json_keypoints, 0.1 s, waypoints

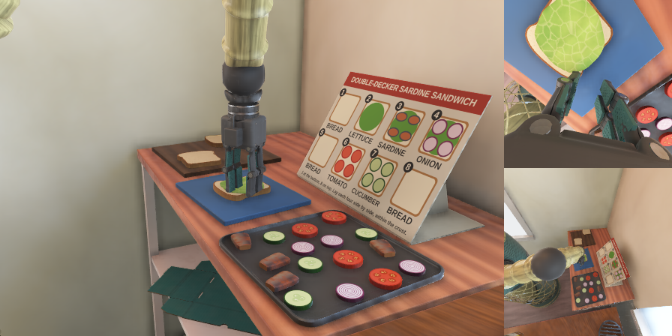R 631 -219 61, 0 0 -100, 28 -96 0, 38. Base. Camera 40 -897 394, 64 70 -32, 74 -67 0
{"arm": {"points": [630.8, -218.7, 180.9, 623.1, -190.9, 60.9, 639.3, -246.5, 61.0]}, "base": [0.0, 0.0, 0.000]}

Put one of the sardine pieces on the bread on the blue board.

{"arm": {"points": [579.8, -276.8, 179.2, 563.3, -254.2, 58.9, 598.1, -301.0, 59.5]}}
